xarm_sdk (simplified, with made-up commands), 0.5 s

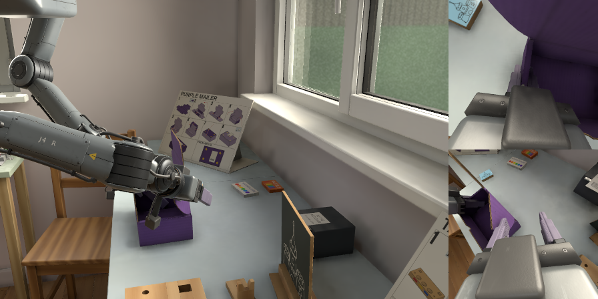R 399 -140 145, 33 75 -57, 92 -40 0, 66. L 289 101 27, 63 15 -76, 24 -97 1, 13. Base. Camera 453 -1025 525, 2 96 -29, 100 -2 -1
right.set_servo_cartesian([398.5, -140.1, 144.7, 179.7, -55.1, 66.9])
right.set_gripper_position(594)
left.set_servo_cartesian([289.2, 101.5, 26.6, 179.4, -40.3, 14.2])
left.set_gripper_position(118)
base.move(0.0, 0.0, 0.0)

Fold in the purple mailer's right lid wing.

right.set_servo_cartesian([390.9, -99.2, 144.5, 180.3, -54.8, 87.4])
right.set_gripper_position(232)
left.set_servo_cartesian([291.2, 102.6, 22.8, 179.8, -42.1, 14.1])
left.set_gripper_position(35)
base.move(0.2, 0.0, 0.0)
